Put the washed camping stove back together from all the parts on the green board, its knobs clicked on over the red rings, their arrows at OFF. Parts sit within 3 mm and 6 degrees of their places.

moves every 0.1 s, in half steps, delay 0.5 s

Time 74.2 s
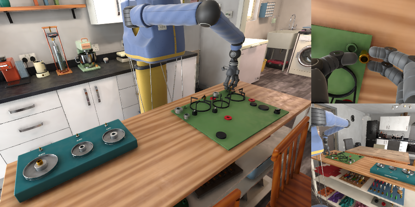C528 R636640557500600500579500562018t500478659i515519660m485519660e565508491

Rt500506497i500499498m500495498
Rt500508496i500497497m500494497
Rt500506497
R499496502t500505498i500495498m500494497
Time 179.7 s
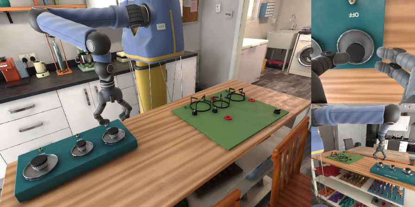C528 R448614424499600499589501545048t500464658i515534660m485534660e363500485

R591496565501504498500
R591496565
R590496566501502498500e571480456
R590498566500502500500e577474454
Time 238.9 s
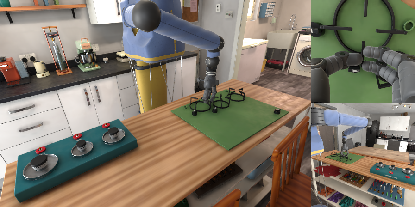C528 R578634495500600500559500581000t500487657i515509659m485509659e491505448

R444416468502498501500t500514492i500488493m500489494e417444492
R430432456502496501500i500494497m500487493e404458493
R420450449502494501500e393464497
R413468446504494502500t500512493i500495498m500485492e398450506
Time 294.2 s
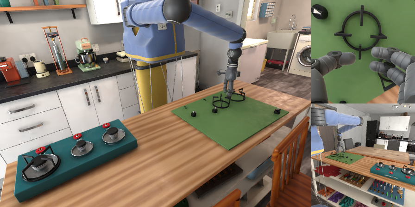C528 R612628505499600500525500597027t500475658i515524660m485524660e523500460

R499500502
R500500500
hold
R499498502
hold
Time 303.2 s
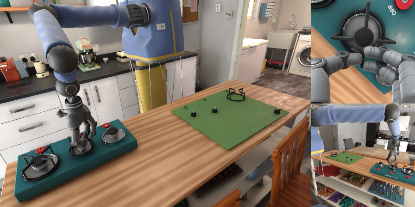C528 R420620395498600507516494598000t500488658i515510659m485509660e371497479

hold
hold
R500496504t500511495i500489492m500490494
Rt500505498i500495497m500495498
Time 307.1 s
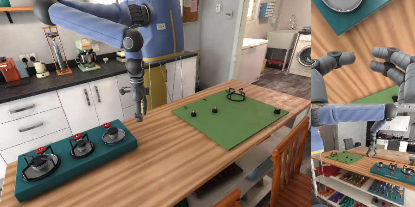C528 R479615432500600500502500600027t500474659i515524660m485524660e384492470

R597496561501490498500e589492466
R597496561501490498500e594496469
R597498563500490500500e598498470
R595498562500490500500e596496474
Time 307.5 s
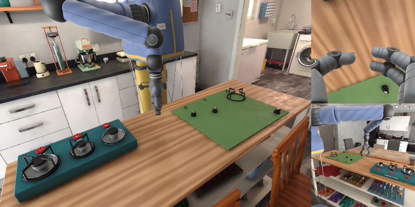C528 R500615445499600499494501600027t500474659i515524660m485524660e399489461

R597496561501490498500e596498479
R597496561501490498500e599502482
R597498563501490498500e605502487
R597496561500490500500
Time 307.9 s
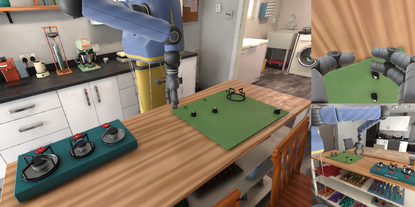C528 R521615457500600499487501599027t500474659i515524660m485524660e420486453

R597496561500490500500
R597496561501490498500e606506501
R595498562501490498500e608506506
R595498562501490498500e608506510
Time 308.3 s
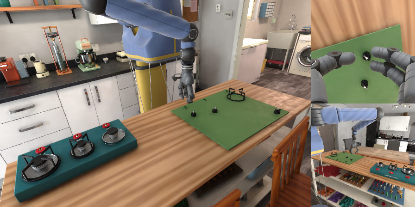C528 R541615470500600499480501598027t500474659i515524660m485524660e443485448

R597498561501490498500e606508514
R597496561500490500500e606508518
R595498562500490500500e605506525
R597498563499490497500
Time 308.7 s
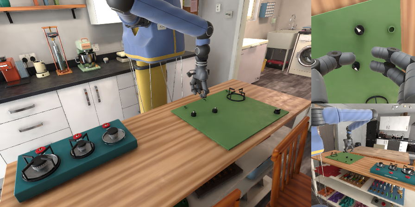C528 R565615485500600500472500596027t500474659i515524660m485524660e475485447

R597496561499490497500
R596496560500490500500
R597498561500490500500e597506538
R597498563499490497500e594504544
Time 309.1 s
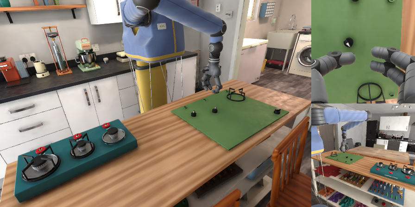C528 R583615496499600500465500594027t500474659i515524660m485524660e493485450

R597498563499490497500e591508547
R595498562500490500500e589512550
R596496560500492500500e590508557
R597498563499494497500
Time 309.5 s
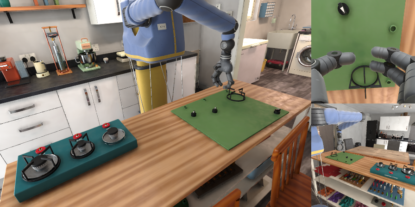C528 R603615508499600500459500591027t500474659i515524660m485524660e516487457

R594510559499494497500
R587526556
R565542541
R535554525
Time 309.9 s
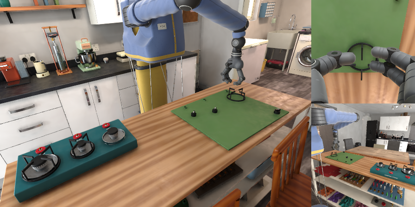C528 R624615521499600500452499588027t500474659i515524660m485524660e537487468

R513550510
R501534503
R498518499
hold
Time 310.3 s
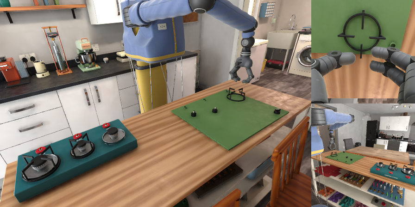C528 R643619533499600500449499586027t500474659i515524660m485524660e555491482

hold
hold
hold
hold
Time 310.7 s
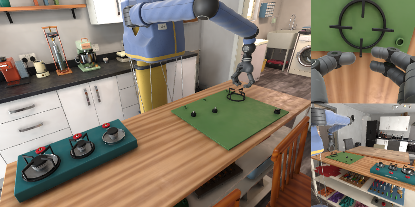C528 R646628535500600500449500586027t500474659i515524660m485524660e560499486

R497498501
R497500501
hold
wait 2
R495500496e497496496
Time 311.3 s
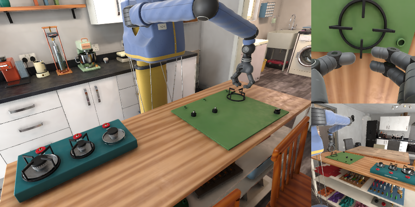C528 R646629535500600500449500586027t500474659i515524660m485524660e560500486

R493500492
R496500494
hold
hold
hold
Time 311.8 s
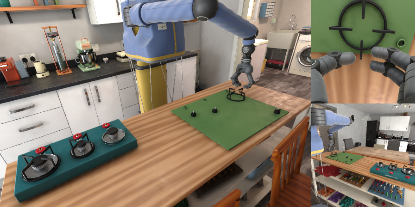C528 R646629535500600500449500586027t500474659i515524660m485524660e560500485

hold
R499504502t500505500i500496500m500496500
R499512502t500506500i500495500m500495500
R499520502i500495500m500495500
R499522502t500503500i500495500m500495500
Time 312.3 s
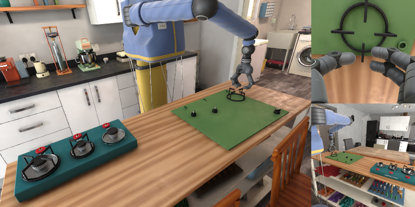C528 R645630533500600500449500586027t500474659i515524660m485524660e559499485

R499516502t500502500i500495500m500495500
R499508502t500503500i500495500m500495500
Rt500503500i500495500m500495500
Rt500504500i500495500m500495500
Rt500504500i500495500m500495500
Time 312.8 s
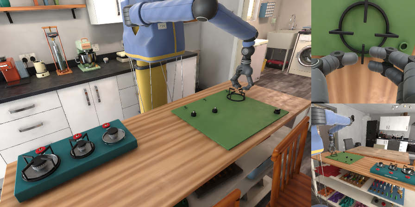C528 R645633533500600500449500586017t500480659i515519660m485519660e560502485

Rt500504500i500495500m500495500
Rt500504500i500500499m500500499
Rt500502498i500498498m500498498
Rt500507495i500493496m500493496
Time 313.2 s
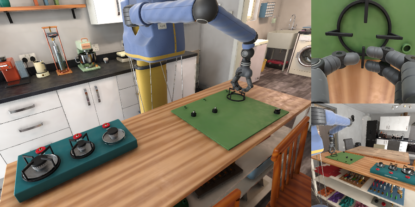C528 R645635533500600500449500586009t500482659i515514660m485514660e560503485

Rt500511492i500488494m500488494
Rt500513492i500488494m500488494
R499492502t500513492i500488494
R499486502
R501472503499500502500
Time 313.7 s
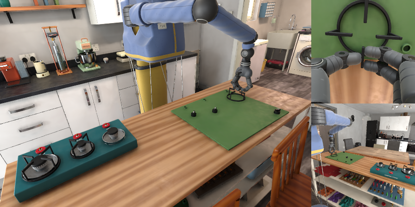C528 R645635533500600500449500586002t500486659i515511660m485511660e560503485

R499458502500500504500
R493436497502500505500
R482418492501500507500
R464412479501502507500e476420489
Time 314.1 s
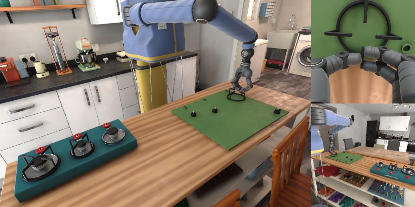C528 R645635533500600500449500586000t500487658i515509659m485509659e560503485

R443418467501506507500e462406482
R426432455501508507500e442430464
R417450450503510508500e432458453
R410468447502510505500e422476446
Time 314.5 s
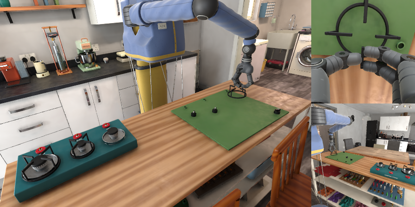C528 R644626533498600501449498586000t500487658i515509660m485508659e559497484

R406478445501510503500e415484445
R404488445501512503500e409492444
R404492445501512503500e409494449
R405494447499510502500e409496453
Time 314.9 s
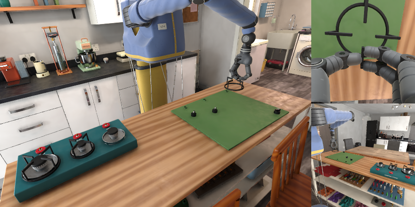C528 R634610526494600501452496588000t500487658i515509660m485508659e550481479

R407496448499510502500e408498457
R406498445499512502500e404502460
R406498445501512503500i500488492m500490495e401502463
R406496445501512503500e402498470
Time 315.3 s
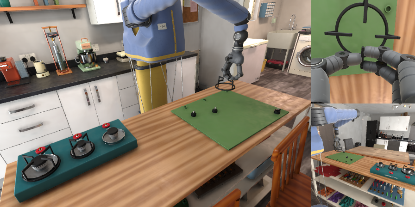C528 R614605514493600503459494591000t500487658i515509660m485508659e531476467

R408496446499510502500e400498473
R407496448499510502500e398500477
R405496447499512502500e397500481
R406496445499512502500e397504485
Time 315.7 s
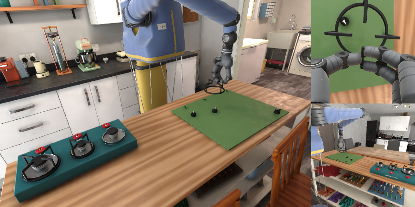C528 R594605502493600503467495594000t500487658i515509660m485508659e510475457

R406498445499510502500e397506489
R406498445499510502500e392504494
R408496446499512502500e393502499
R408496446499512502500e397506503
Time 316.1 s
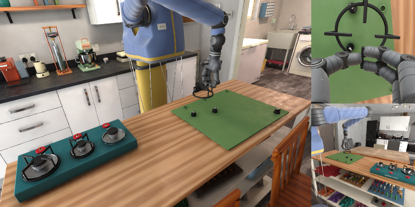C528 R574605489493600504475494597000t500487658i515509660m485508659e487474451

R407496448499510502500e395506506
R405496447501510503500e394508510
R407496448499512502500e398510514
R408496446499512502500e401510518
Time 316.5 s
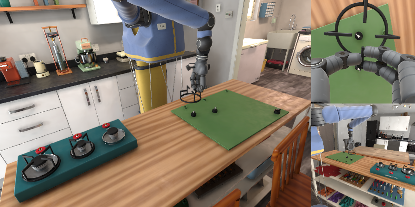C528 R553605477494600505483494598000t500487658i515509660m485508659e463475449

R407496448499510502500e404512521
R408496446499510502500e405512524
R406496445499512502500e410516527
R408496446499512502500e418512528
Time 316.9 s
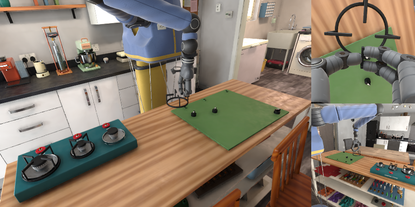C528 R533605465494600506491494599000t500487658i515509660m485508659e440476450

R407496448499510502500
R406496445499510502500
R407496448499512502500
R408498446498512504500i500487491m500490496e437514530
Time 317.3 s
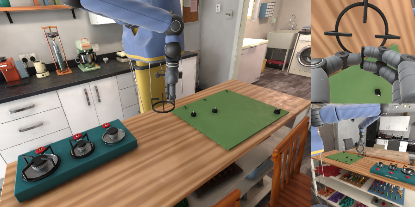C528 R513605452495600506499494600000t500487658i515509660m485508659e418478455

R408500446498510504500e443524528
R408502446499510502500e442528530
R407508448499510502500
R410514447
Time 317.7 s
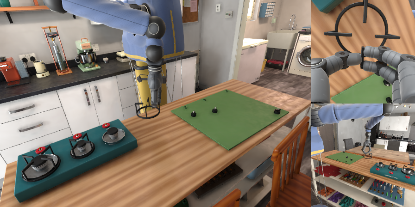C528 R490605438495600507509493599000t500487658i515509660m485508659e396483464

R417522450497504501500
R435532463
R457536478
R483530490e507504494
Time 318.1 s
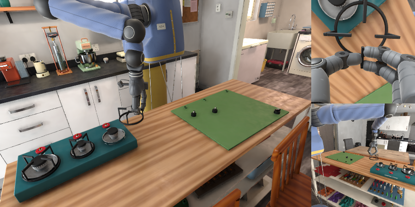C528 R470606426496600508517493598000t500487658i515508660m485509660e383487471

R496522498
hold
R500500504499500502500
hold
